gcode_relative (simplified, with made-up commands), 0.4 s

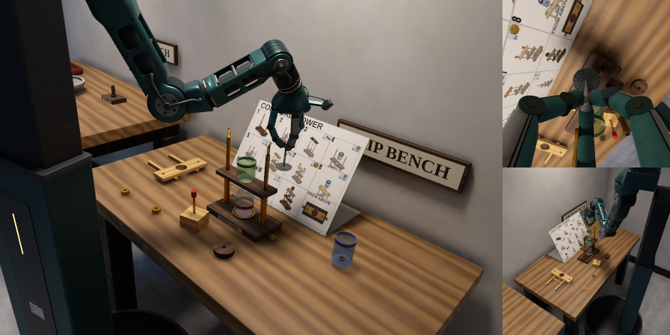R 375 -335 259, 0 -1 -100, -96 28 0, 8, tips 0 -12 152, 11 6 152, -11 7 151. Base. Camera -545 -719 687, 79 42 -45, 49 -87 6

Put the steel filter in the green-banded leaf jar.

G91 G1 X-21.5 Y67.8 Z42.5 A0.1 B-0.3 C5.7 S0.0
